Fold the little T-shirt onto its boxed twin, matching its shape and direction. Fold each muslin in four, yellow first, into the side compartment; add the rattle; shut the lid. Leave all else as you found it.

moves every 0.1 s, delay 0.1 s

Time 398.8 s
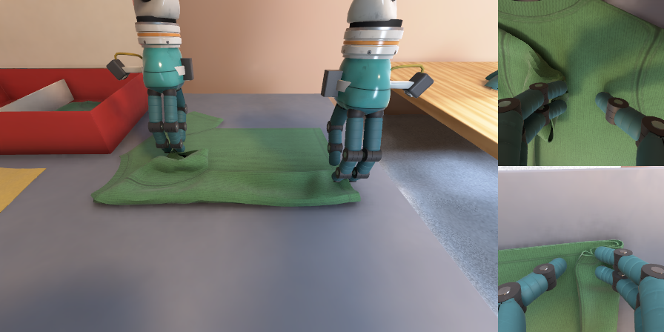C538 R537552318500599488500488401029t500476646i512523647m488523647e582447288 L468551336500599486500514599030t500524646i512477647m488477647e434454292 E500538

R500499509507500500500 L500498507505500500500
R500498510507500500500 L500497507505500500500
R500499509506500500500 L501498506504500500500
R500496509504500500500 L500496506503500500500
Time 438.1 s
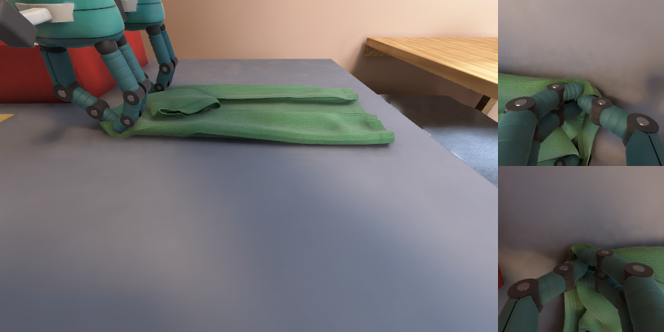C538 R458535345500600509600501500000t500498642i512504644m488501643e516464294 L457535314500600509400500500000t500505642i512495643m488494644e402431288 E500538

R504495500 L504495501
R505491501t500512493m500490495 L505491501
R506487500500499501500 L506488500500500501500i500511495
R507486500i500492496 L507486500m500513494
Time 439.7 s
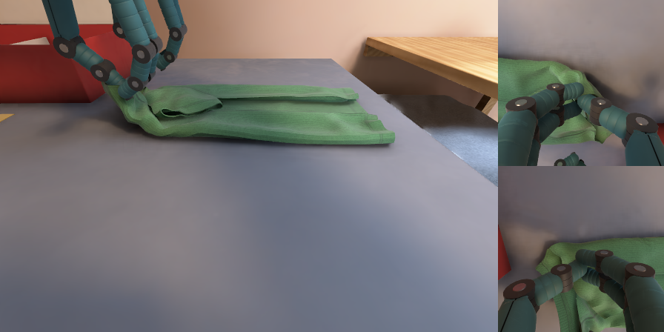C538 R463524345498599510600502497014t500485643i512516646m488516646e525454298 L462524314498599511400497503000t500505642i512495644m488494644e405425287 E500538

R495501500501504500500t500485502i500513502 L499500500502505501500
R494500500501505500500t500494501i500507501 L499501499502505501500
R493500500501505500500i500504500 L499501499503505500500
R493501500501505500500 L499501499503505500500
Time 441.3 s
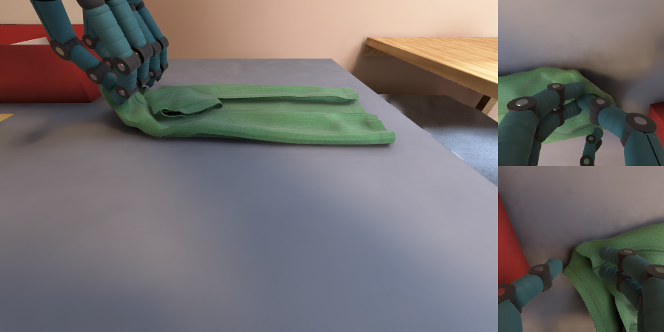C538 R453529345500599514598503480038t500472645i512527647m488527647e512460292 L461524313500597524404493527000t500505643i512495644m488494645e402425285 E500538

hold
hold
R500501500
R500503500500501499500
R501506499500501498500
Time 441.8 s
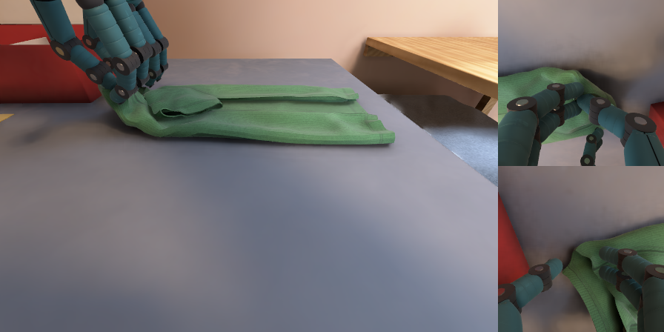C538 R453529345500599514598503479038t500472645i512527647m488527647e512461291 L461524313500597524404493527000t500505643i512495644m488494645e402425285 E500538

R501507499500500498500
R501507500501500498500
R501508499501500498500
R501507499501501498500
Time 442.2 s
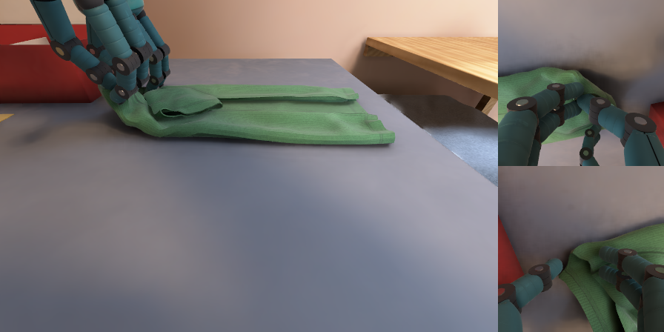C538 R454533344504599515598499479038t500472645i512527647m488527647e510463290 L461524313500597524404493527000t500505643i512495644m488494645e402425285 E500538

R501506500500501498500
R501503500
hold
hold
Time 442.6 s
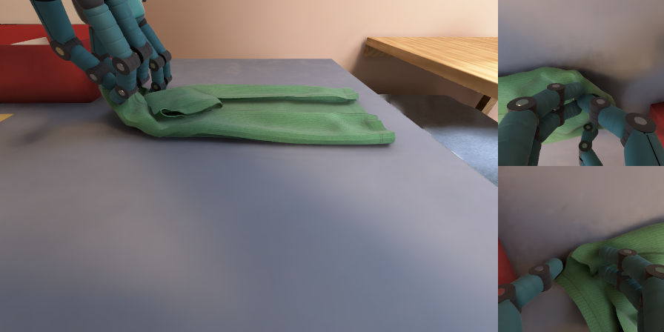C538 R454534344505599515598498478038t500472645i512527647m488526647e509465289 L461524313500597524404493527000t500505643i512495644m488494645e402425285 E500538

Rm500501500
hold
R500501500
R500503500
R500504501
R500504501
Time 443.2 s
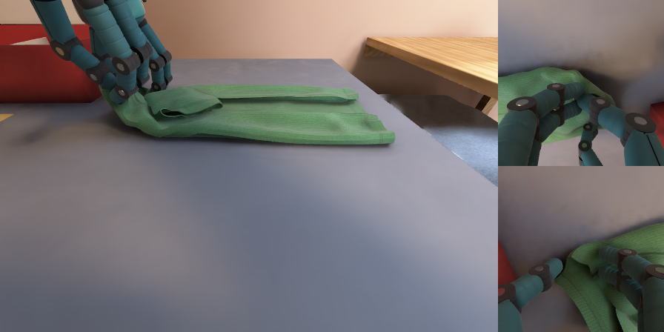C538 R454534344505599515598498478038t500472645i512527647m488526646e508465289 L461524313500597524404493527000t500505643i512495644m488494645e402425285 E500538

Rm500502500
Ri500500499
Rm500502501
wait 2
R500504501t500501500i500499500
R501504500t500503500m500500501
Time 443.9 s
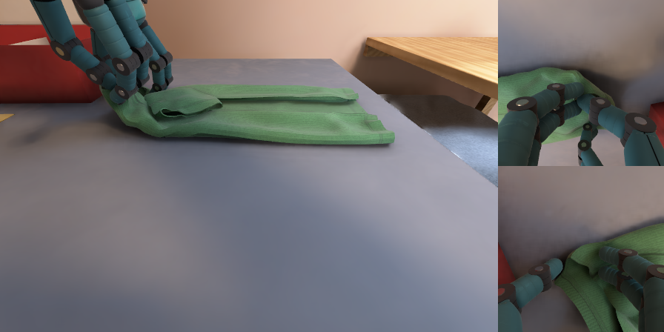C538 R454535344506599515598498478038t500472645i512527646m488526646e508466289 L461524313500597524404493527000t500505643i512495644m488494645e402425285 E500538

R502503500t500500501i500500501m500501501
R502503500t500504500i500496500m500497501
R502503500t500505499m500497500
R503503500t500515495i500489497m500491498
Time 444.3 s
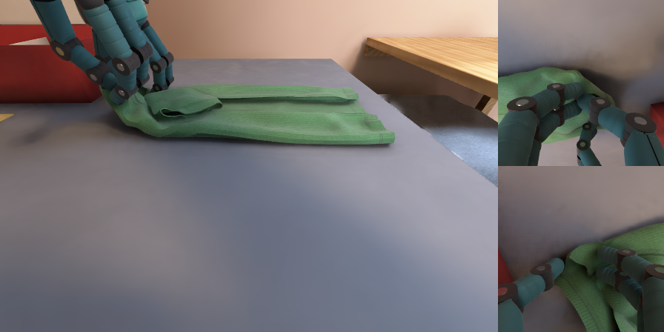C538 R455535344506599515597498478031t500475645i512524646m488523645e510464290 L461524313500597524404493527000t500505643i512495644m488494645e402425285 E500538

R503503500t500523491i500483494m500485495
R502503500t500520492i500483495m500485496
R502502500t500514495i500488497m500487497
R503502500t500508498i500491498m500490498
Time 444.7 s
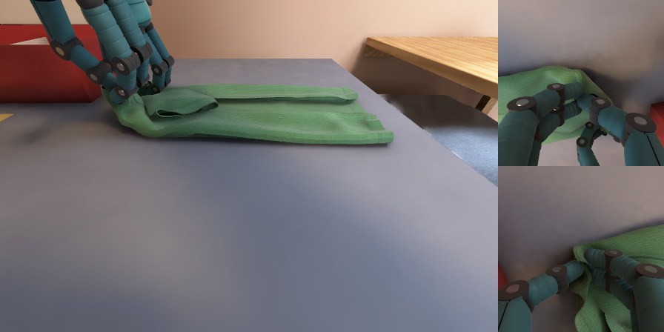C538 R456535344505599515598498478000t500494639i512510643m488511642e512463292 L461524313500597524404493527000t500505643i512495644m488494645e402425285 E500538

R503502500t500508498i500491498
R503503500t500510497i500490497m500490498
R503503500t500511496i500489496m500490497
R504503500m500490497
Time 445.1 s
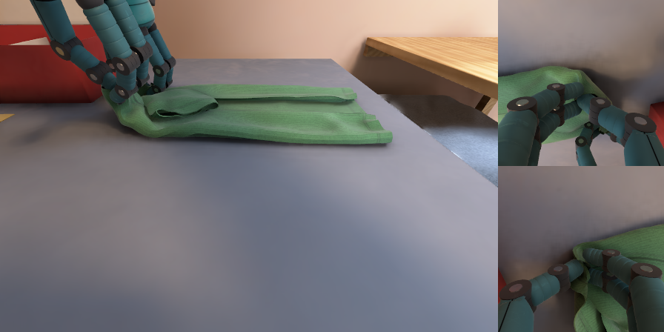C538 R457535344505599515598498478000t500494641i512509644m488509643e514462293 L461524313500597524404493527000t500505643i512495644m488494645e402425285 E500538

R504504500t500512494i500488495m500489496
R504503499
R504503499m500489496
R503504500t500513494i500488495
